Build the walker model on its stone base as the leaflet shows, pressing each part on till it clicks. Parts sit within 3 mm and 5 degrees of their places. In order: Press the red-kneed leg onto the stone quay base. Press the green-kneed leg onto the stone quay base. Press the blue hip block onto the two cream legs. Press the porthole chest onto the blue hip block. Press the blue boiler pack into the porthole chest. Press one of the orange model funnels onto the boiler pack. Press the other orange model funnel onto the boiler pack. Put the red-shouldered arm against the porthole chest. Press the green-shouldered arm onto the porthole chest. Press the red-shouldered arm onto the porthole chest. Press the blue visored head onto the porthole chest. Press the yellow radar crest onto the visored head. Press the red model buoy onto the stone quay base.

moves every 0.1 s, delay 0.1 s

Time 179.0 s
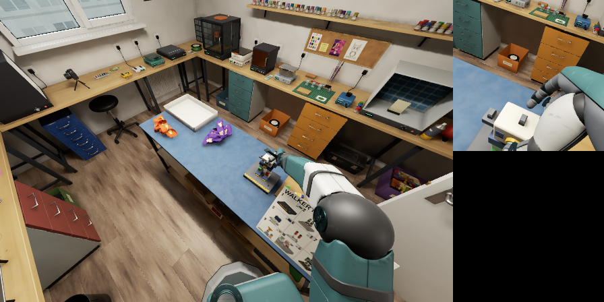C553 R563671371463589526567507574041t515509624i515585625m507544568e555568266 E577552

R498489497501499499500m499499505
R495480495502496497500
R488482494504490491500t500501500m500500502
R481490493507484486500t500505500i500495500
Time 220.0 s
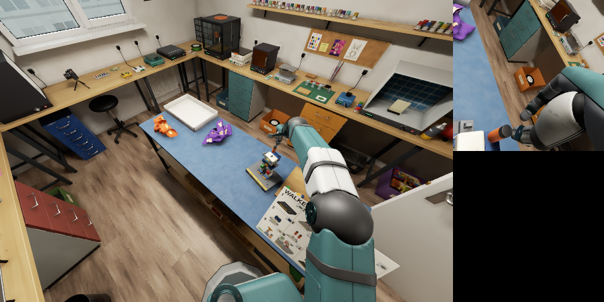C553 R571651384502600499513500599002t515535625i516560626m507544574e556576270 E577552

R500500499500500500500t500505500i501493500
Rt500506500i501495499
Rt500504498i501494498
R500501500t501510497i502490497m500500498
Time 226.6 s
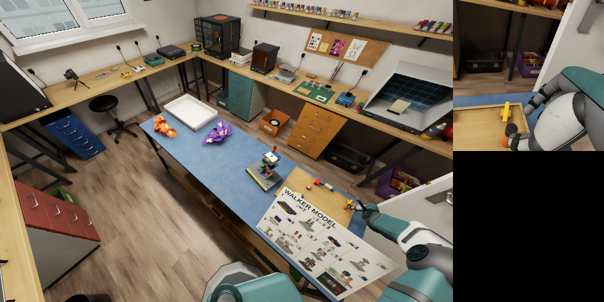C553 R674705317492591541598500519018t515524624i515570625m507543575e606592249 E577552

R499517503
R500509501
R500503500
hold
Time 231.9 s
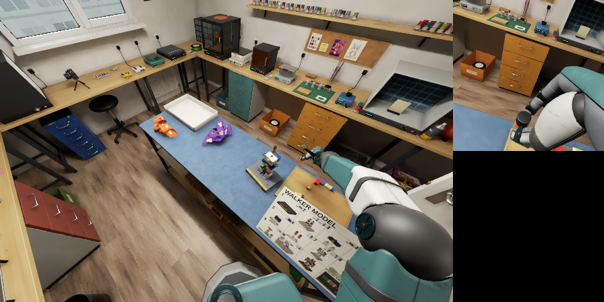C553 R603660368474591533577499564005t515532625i516560626m507544567e569566261 E577552

R453492515500492500500
R459496512500494500500
R470503508500496501500
R480507505500497500500
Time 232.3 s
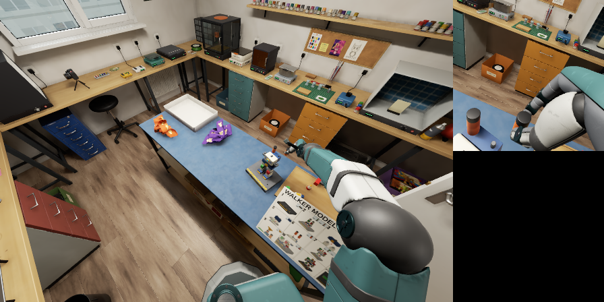C553 R583657374471591530569499572005t515532625i516560626m507544567e562565262 E577552

R489506503
hold
hold
R500500499
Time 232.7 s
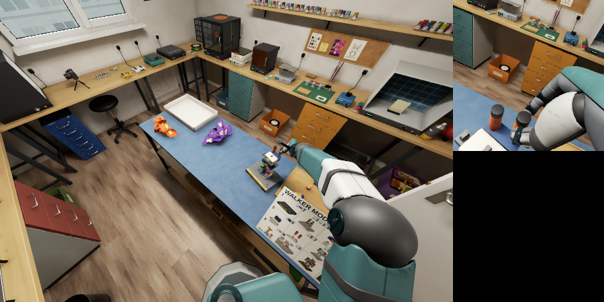C553 R578659376470591529567499574005t515532625i516560626m507544567e560567264 E577552

R500501499501500500500
R500503499
R499505498501500500500
R499505498
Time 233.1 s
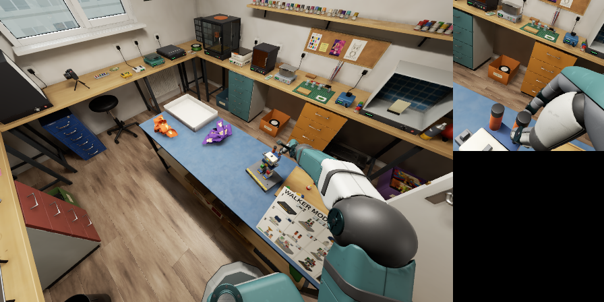C553 R578660376470591530567498574005t515532625i516560626m507544567e560567264 E577552

R500504498
R500503499
R501503500
R500502500
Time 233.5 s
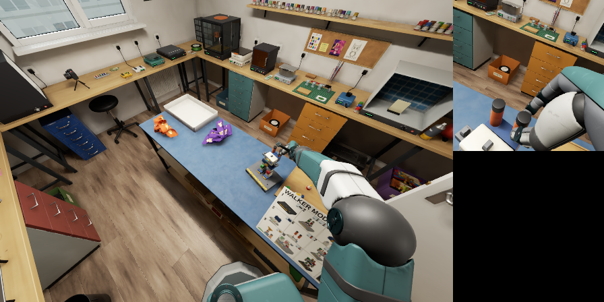C553 R578661375470590530567498574005t515532625i516560626m507544567e560567264 E577552

R500502500
R500502499
R500503499
hold
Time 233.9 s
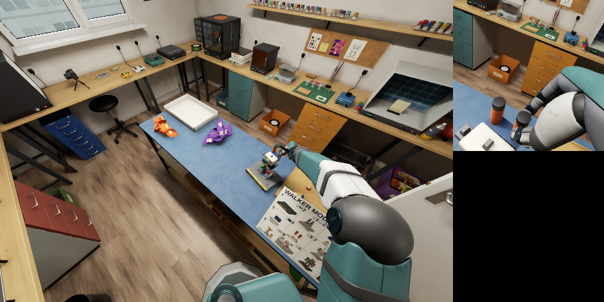C553 R578662375470590530567498574005t515532625i516560626m507544567e560568264 E577552

hold
hold
R500501500500499499500
R500502501
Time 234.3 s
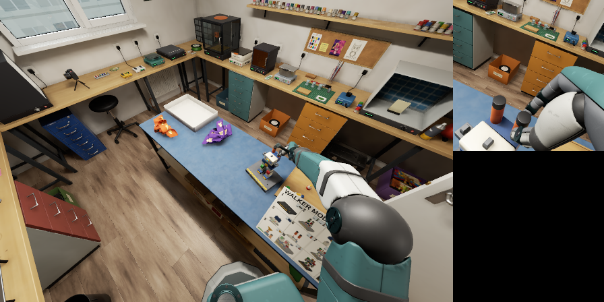C553 R578663375470590530567498574005t515532625i516560626m507544567e560568265 E577552

R500501501499499499500
R500500500
hold
Rt502506498
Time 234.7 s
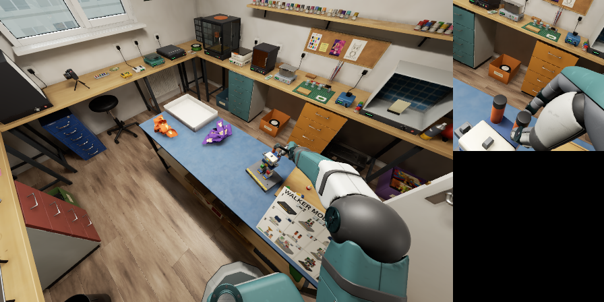C553 R578663375471591529566497575005t515532625i516560626m507544567e560568265 E577552

Rt502504499i501496499
Rt500501500i500499500
Rt499499500i500501500
Rt499497500i499503500
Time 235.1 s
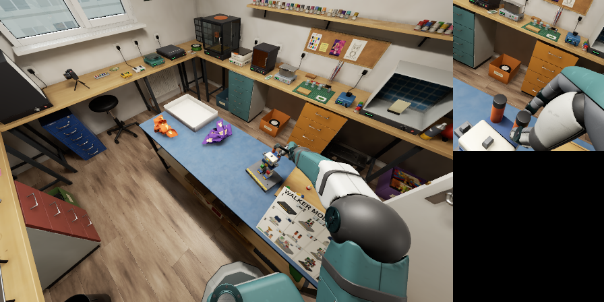C553 R578663375471591529566497575006t516531625i516561626m507544567e560568265 E577552

Rt500495500i500505500
Rt500488500i500513499m500500502
Rt500492500i500510499m500498504
hold
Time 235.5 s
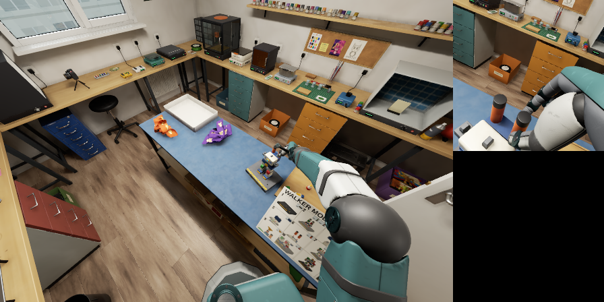C553 R578663375471591529566497575018t515524625i516569626m507544568e560568265 E577552

Ri500501500m499500505
hold
Rm500502503
hold
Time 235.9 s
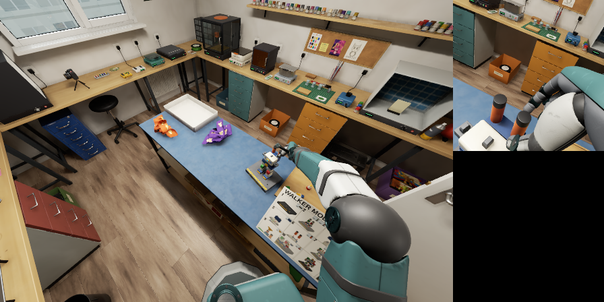C553 R578663375471591529566497575022t515521625i516573625m506543573e560568265 E577552

hold
hold
R501490499
R501479498500499499500
R501470499497494495500
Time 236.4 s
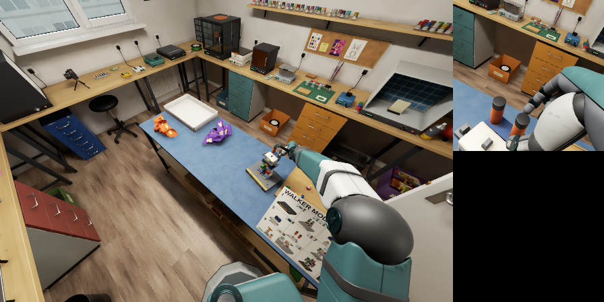C553 R578661375471591529566497575022t515521625i516572625m507544574e560568264 E577552

R500468500494489490500t500506500i500495500
R499472502493484487500
R497480503492482486500i500495500
R496487503491481486500t500505500i500495500
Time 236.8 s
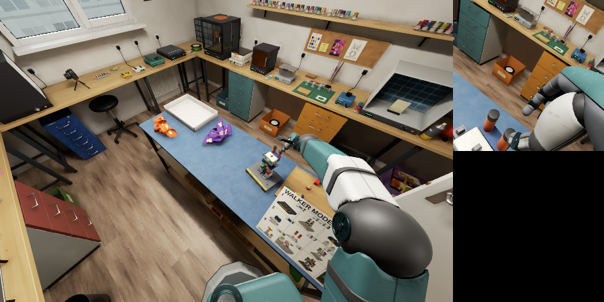C553 R578649375480597517551495586016t515526625i516568626m507544574e559563261 E577552

R496493503491481487500t500505500i500495500
R497499503493483488500i500495500
R497504502494485490500t500505500i500495500
R497511502496489493500t500505500i500495500
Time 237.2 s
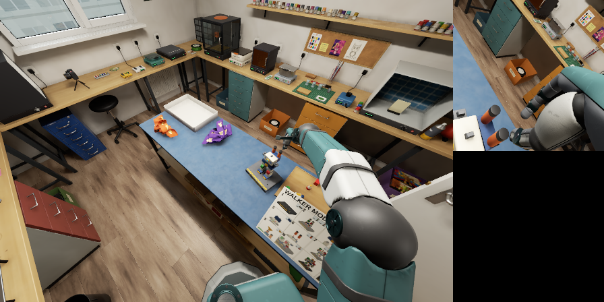C553 R578648375496600503527498596008t516531625i516563626m507544574e558565263 E577552

R498516501497494496500i500494500
R499512500t499505500i500494500
R500504500500499500500t500505500i501494500
Rt500505500i501494500
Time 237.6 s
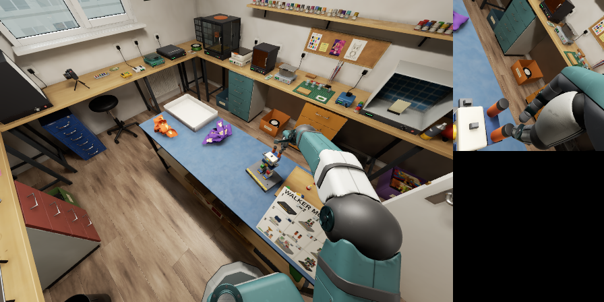C553 R577652376501600499519501598000t515536625i516557626m507544574e558569266 E577552

R500500499500500500500t500505500i501495500
R500501500t500502499i500497499
R500506500t500507498i501492498m500500499
R500510499m500500497
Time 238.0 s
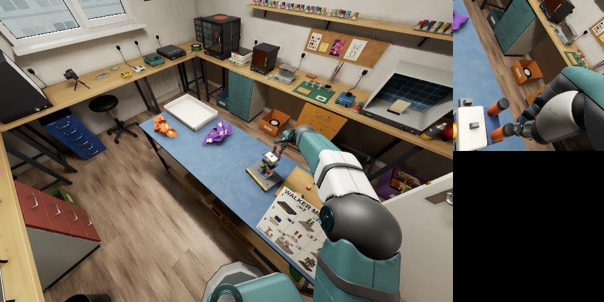C553 R577653376501600499518501598000t515539625i517551625m507544574e558569266 E577552

R500512499t500506499i500497499
R500510500t501506499i501496499m500500497
R500509500m500500497
R500508500
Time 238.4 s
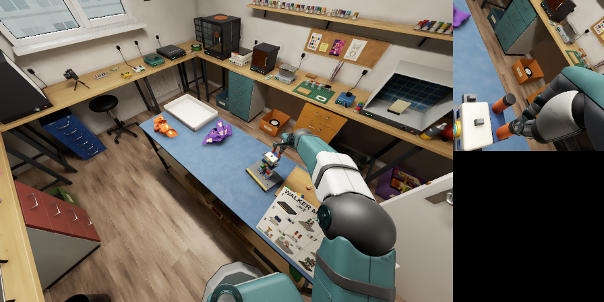C553 R577657376501600499518501598000t515541625i517552626m507544571e558571267 E577552

R500511499t501507498i501493498
R500515499t501512496i502488496
R500516499t502518493i503482492m500500497
R500517498
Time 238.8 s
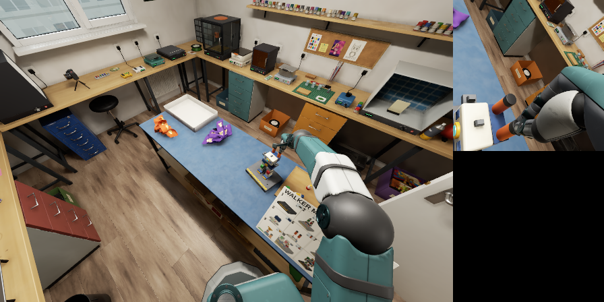C553 R577658377502600501519499598000t515541625i517551626m507544569e558571268 E577552

Rm500500497
Rt502518493m500500497
hold
hold
R500509498m500501499
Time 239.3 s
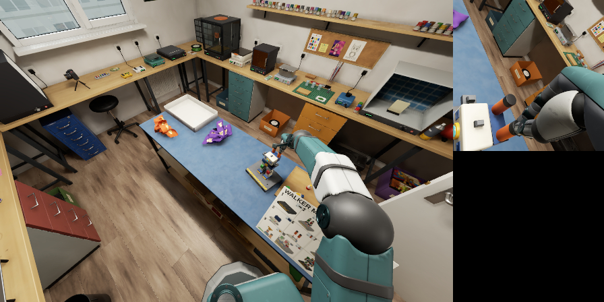C553 R577658377502600501519498598000t515540625i517551625m507544564e559571268 E577552

R500501498
R500492499
R500485498
R500486499i503484493m500500499
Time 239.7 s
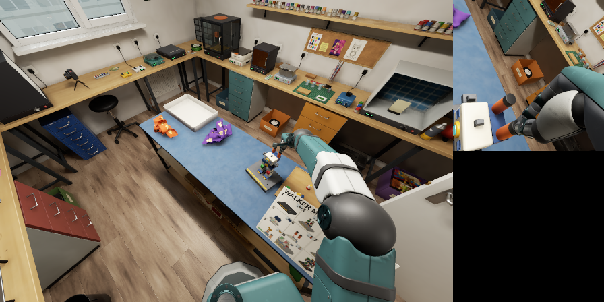C553 R577657376501600499519500598000t515541625i517550625m507545563e558570266 E577552

hold
hold
hold
R510499499500502500500
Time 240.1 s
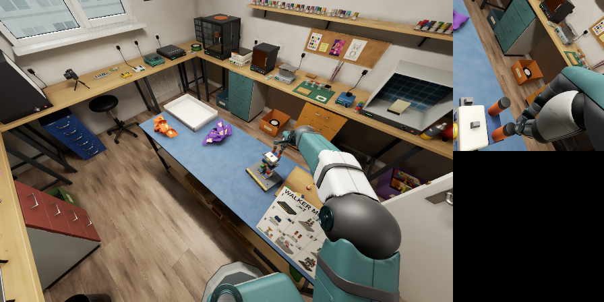C553 R577653376501600499518501598000t514541625i517550625m507545562e558569266 E577552

R522499498500504500500
R534505497500507501500t502509497i502492497m500501498
R542511495501509502500t501504498i501497499
R549515493501510502500t501498499i500503501m500500502
